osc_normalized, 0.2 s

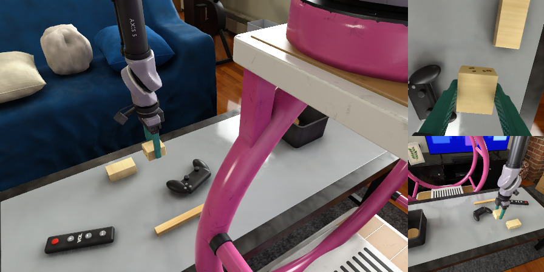R 306 -605 98, 0 0 -100, 3 -100 0, 50. Camera 495 37 662, -39 -68 -62, -86 51 -1

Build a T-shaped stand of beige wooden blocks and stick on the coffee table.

[0.257, -0.124, 0.001, 0.002, 0.000, -0.007, 0.00]
